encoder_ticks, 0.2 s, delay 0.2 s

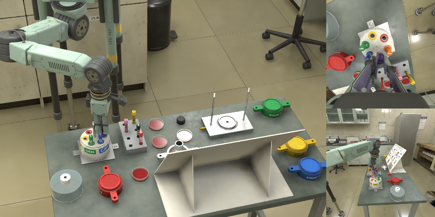R joints 29 107 -83 94 -72 95 -19, 709 184 105, 0 0 -100, -100 5 0, 13. Torso joints 577. Camera 1940 405 1317, -74 -1 -67, -4 100 2
2375,3268,1105,3123,1228,3133,1827,13,577

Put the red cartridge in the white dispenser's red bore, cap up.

2373,3278,1114,3114,1238,3144,1823,26,577
